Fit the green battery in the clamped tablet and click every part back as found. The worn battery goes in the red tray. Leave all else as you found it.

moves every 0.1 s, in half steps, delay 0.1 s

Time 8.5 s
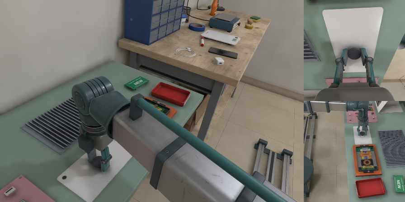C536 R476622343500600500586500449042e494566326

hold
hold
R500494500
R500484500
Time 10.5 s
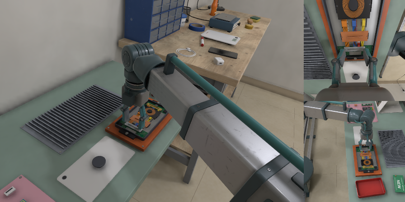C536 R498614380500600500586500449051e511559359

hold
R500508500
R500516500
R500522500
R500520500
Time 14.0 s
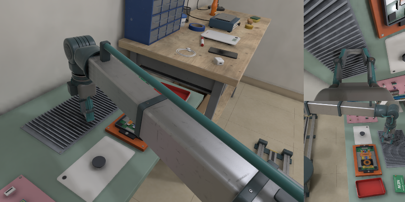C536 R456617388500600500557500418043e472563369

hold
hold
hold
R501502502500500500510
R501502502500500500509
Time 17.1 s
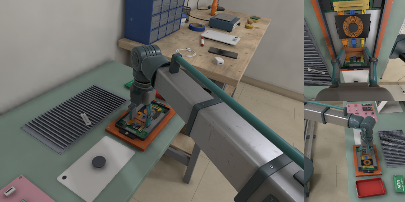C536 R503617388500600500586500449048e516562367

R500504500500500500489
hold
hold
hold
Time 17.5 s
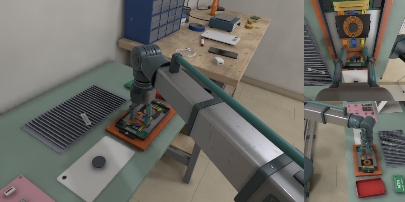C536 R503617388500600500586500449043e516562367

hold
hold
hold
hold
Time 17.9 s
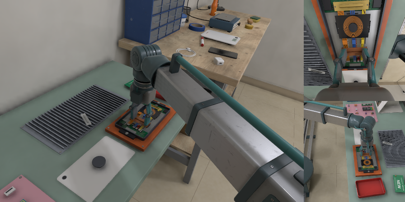C536 R503617388500600500586500449043e516562367

R500494500
R496482501
R476472504
R454470511
R422480521
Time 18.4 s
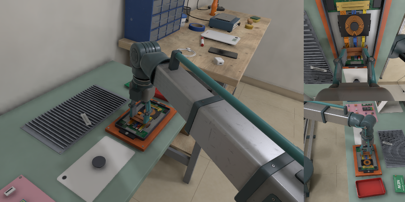C536 R500614389500600500586500449043e513559367

R399488527
R384496530
R377500530
R377500530
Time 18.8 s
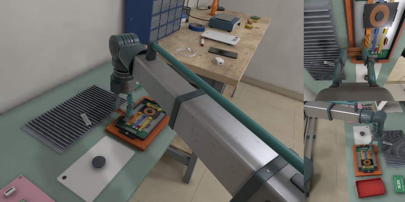C536 R482612394500600500586500449043e496558373

R381502530
R400518524
R425536519
R456544511
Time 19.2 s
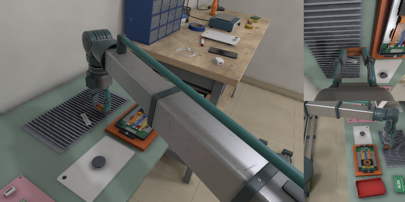C536 R464615398500600500586500449043e480559378

R479538505
R496524501
R500512500
hold
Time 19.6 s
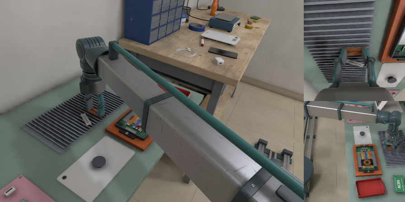C536 R462620398500600500586500449043e478564379

hold
R500502500500500500510
R500502500500500500509
hold
hold
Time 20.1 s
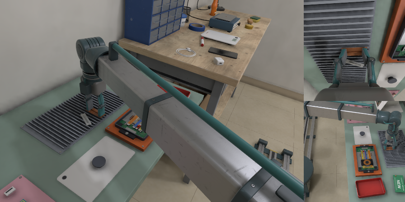C536 R462620398500600500586500449049e478564379

hold
hold
R500498500
R500486500
R504472502
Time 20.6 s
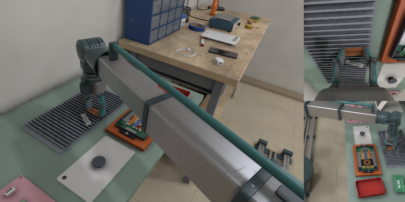C536 R462619398500600500586500449052e478564379

R526460502
R554456504
R589468506
R615484507500500500476
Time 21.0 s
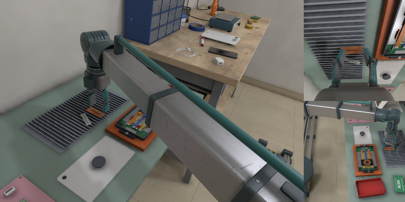C536 R469613399500600500586500449052e484558379

R631494508
R636498509
R639500510
R636502509
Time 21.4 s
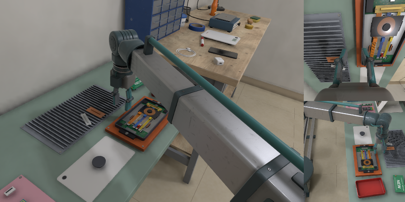C536 R491612401499600500586501449028e505557379

R623508509
R605514507
R569526505
R537530504
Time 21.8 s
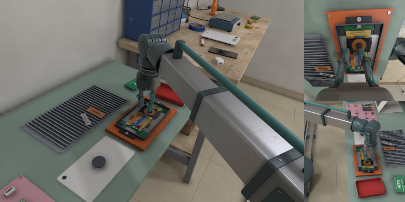C536 R510614402499600500586501449028e521559380

R511524502
R501514502
hold
R500504500500500500490
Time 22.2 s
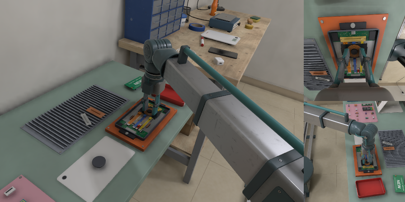C536 R511617402500600500586500449028e522562380

R500504500500500500490
R500504500500500500490
R498504501500500500483
hold
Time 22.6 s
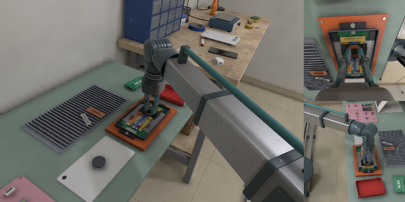C536 R511617402500600500586500449018e522562380

hold
hold
hold
hold
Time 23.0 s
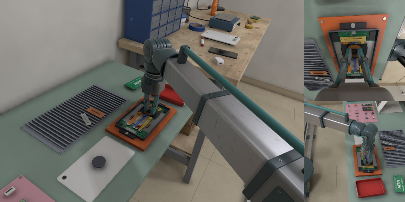C536 R511617402500600500586500449016e522562380

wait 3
R500494500
R496482501
R475472503
R449470507
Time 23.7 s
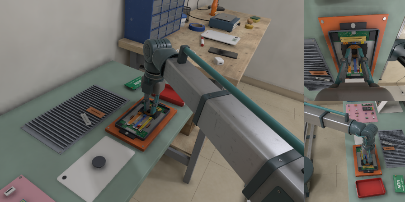C536 R511615402500600500586500449016e522560380

R416482513
R392490517
R379498519
R373500518
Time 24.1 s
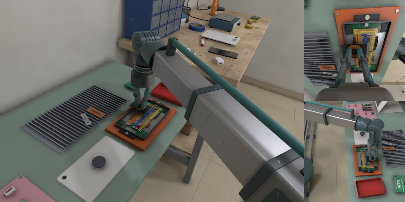C536 R497612404500600500586500449016e507557383

R373500518
R376502519
R394516516
R419532513
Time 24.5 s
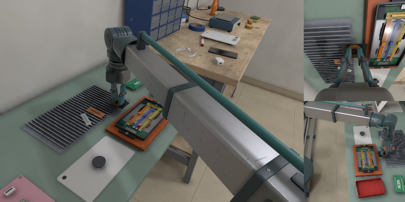C536 R476612408500600500586500449016e488558387

R453540506
R478538503
R494526502
hold
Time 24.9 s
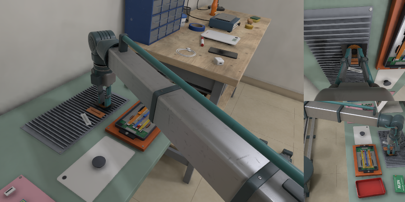C536 R468619409500600500586500449016e483563388

R500504500
hold
hold
R500502500500500500511
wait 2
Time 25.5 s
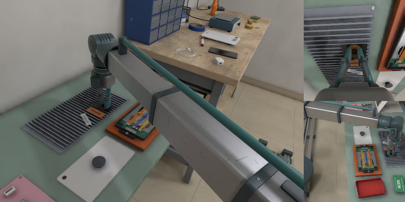C536 R468619409500600500586500449017e483564388

hold
hold
hold
R500494500
R500482500
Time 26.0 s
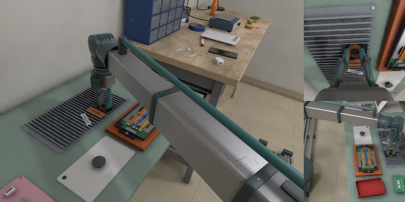C536 R468619409500600500586500449027e483564388

R513468501
R537458501
R570462502
R602476502
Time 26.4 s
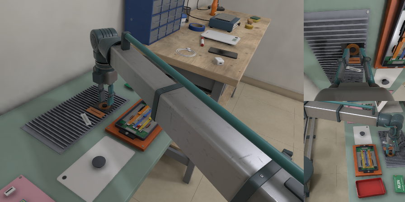C536 R473613409500600500586500449027e487558388

R623490504500500500524
R632498503
R636500505
R636500505
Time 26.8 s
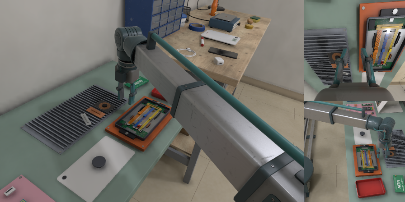C536 R494612410499600500586501449048e506557388

R627504503
R612512502
R582522501
R548532503
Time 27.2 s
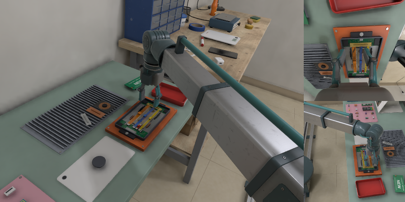C536 R513614410499600500586501449051e524559388

R518530502
hold
hold
hold
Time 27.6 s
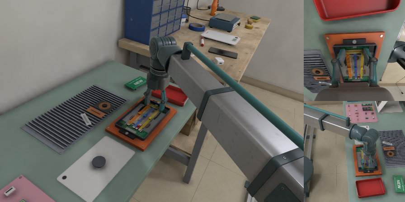C536 R516617411500600500586500449051e526562388

R500502500500500500490
R500502500500500500490
R500502500500500500490
R500504500500500500490
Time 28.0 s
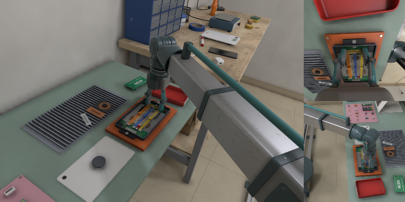C536 R516617411500600500586500449043e526562388

R500504500500500500490
hold
hold
hold
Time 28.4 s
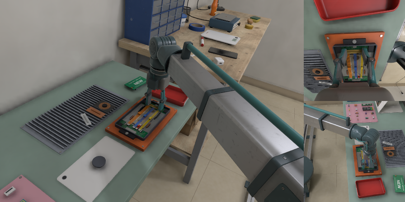C536 R516617411500600500586500449043e526562388

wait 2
R500494500
R497482500
R479472505500506500500
R454468511500514500500
R422480521500524500500
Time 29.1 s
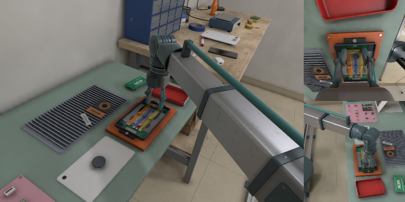C536 R514614411500600500585500447043e523559388

R398490525500532500500
R383496528500536500500
R379500529500538500500
R379500529500536500500
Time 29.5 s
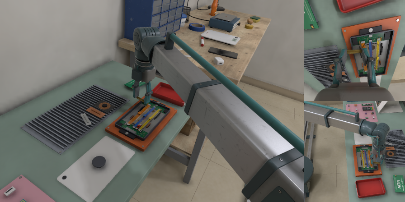C536 R497612415500600500574500433043e507557394

R382502527500536500500
R400518524501530502500
R425536519500524503500
R456544511
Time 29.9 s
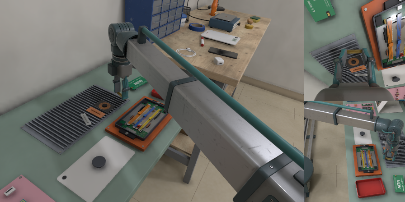C536 R479614419501600500560500420043e490559398

R481540504
R493524500500502500500
hold
hold
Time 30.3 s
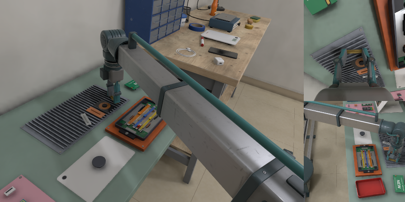C536 R475620420500600500556500417043e488564399

hold
R500502500500500500510
R500502500500500500509
hold
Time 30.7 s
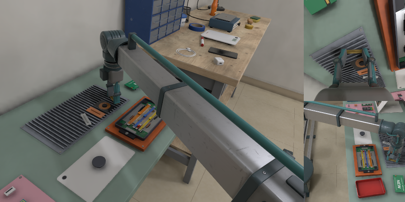C536 R475620420500600500556500417052e488564399

hold
R500492500
R501482502
R505468494500504500500
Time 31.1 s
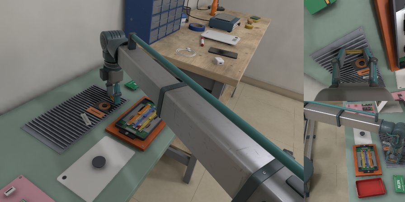C536 R475619420500600500556500417052e488563399

R513458484500514500500
R521460468500526500500
R529474455500536500500
R536488447500542500464
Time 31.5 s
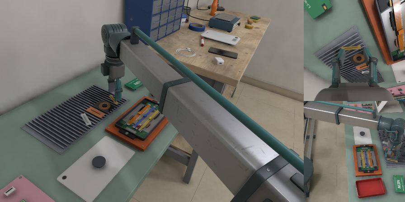C536 R478613416500600500546500411052e491558395

R539496444500546500500
R539498444500546500500
R537500445500546500500
R537500445500546500500
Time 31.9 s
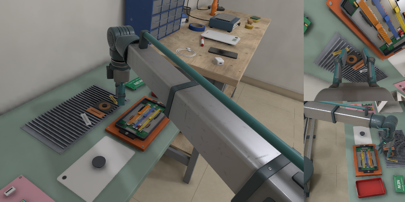C536 R484612407500600500521500402030e498557385

R539500444499546498500
R539500444499546498500
R539500444500546500500
R539500444500546500500
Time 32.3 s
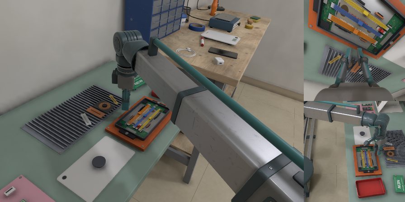C536 R491612397500600500494500400016e504557376

R539500444500546500500
R539500444498546501500
R539502444500546500500
R536506447500544500500
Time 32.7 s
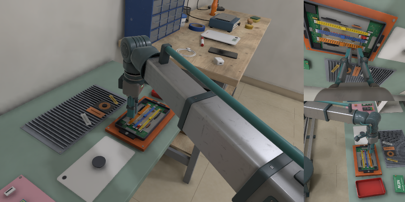C536 R497612388500600500467500406016e511558367

R533514453499540498500
R524524464499530498500
R515532480500518500500
R506528491500508500500
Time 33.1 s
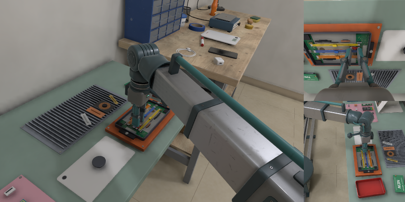C536 R502615381500600500450500414016e515561360

R502518499
hold
hold
R500506500500500500492
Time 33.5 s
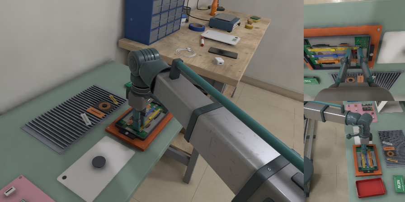C536 R502617381500600500449500414016e515562360

R500506500500500500492
R500506500500500500492
R500506500500500500496
R500504500500498500497
